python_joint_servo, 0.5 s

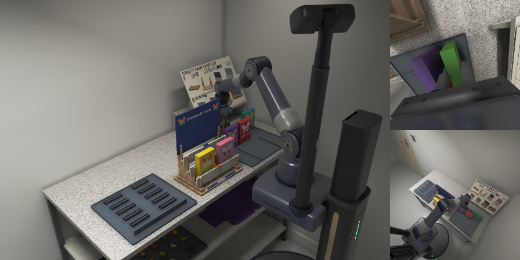R joints 16 56 61 0 63 -106, 610 -158 926, 0 0 -100, 100 -1 0, 27. Torso joints 548. Base. Camera -543 1163 1821, 64 -62 -46, -70 -71 -2
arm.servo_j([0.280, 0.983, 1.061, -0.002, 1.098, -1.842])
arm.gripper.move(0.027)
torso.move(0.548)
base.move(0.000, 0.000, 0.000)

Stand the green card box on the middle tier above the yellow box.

arm.servo_j([0.280, 0.950, 1.052, -0.002, 1.140, -1.842])
arm.gripper.move(0.000)
